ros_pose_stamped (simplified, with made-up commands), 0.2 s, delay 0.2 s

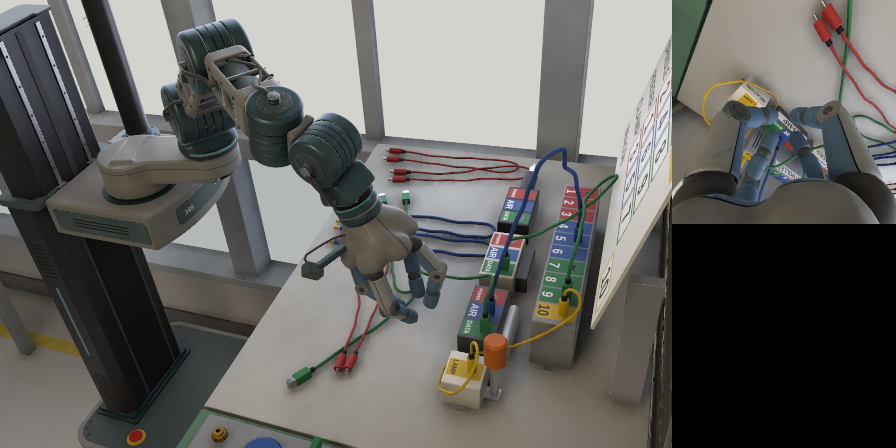R 707 -230 968, 35 6 -93, -8 100 3, 28, tips 0 -24 157, 24 0 157, 0 24 157, -24 0 157. Base. Camera 953 -899 1634, -37 72 -59, 92 38 -12
pose: {position: {x: 0.7066, y: -0.2296, z: 0.9683}, orientation: {x: -0.038, y: 0.983, z: 0.025, w: 0.180}}
gripper: {position: 0.0284}
thumb: {thumb_x: 0.0000, thumb_y: -0.0238, thumb_z: 0.1574}
index: {index_x: 0.0238, index_y: 0.0000, index_z: 0.1574}
middle: {middle_x: 0.0000, middle_y: 0.0235, middle_z: 0.1573}
ring: {ring_x: -0.0239, ring_y: 0.0000, ring_z: 0.1574}
base: {forward: 0.0000, left: 0.0000, turn_left: 0.000}

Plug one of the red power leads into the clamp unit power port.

pose: {position: {x: 0.6850, y: -0.2391, z: 0.9678}, orientation: {x: -0.171, y: 0.977, z: -0.015, w: 0.126}}
gripper: {position: 0.0287}
thumb: {thumb_x: 0.0000, thumb_y: -0.0241, thumb_z: 0.1574}
index: {index_x: 0.0237, index_y: 0.0000, index_z: 0.1571}
middle: {middle_x: 0.0000, middle_y: 0.0239, middle_z: 0.1574}
ring: {ring_x: -0.0241, ring_y: 0.0000, ring_z: 0.1578}
base: {forward: -0.0001, left: 0.0000, turn_left: 0.000}
